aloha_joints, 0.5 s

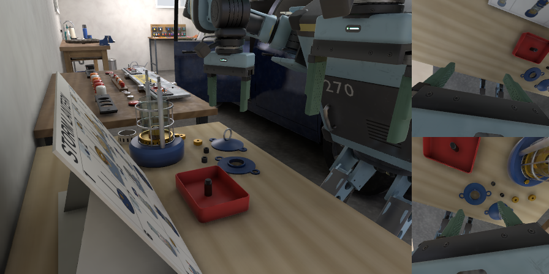R joints 141 34 -101 116 -73 84 52, 428 -117 167, -1 0 -100, 47 -88 0, 76. L joints 130 49 -79 107 -77 106 -119, 476 242 238, 0 0 -100, 0 -100 0, 110. Torso joints 371. Base. Camera 808 465 349, -45 -82 -36, -88 48 0
[2.277, 0.851, -1.372, 1.864, -1.346, 1.855, -2.083, 1.00, 2.456, 0.589, -1.762, 2.024, -1.283, 1.461, 0.903, 0.69, 0.371, 0.000, 0.000, 0.000]

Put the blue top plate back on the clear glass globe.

[2.272, 0.854, -1.374, 1.867, -1.348, 1.851, -2.084, 1.00, 2.290, 0.517, -1.908, 2.090, -1.525, 1.282, 1.178, 0.63, 0.373, 0.000, 0.000, 0.000]
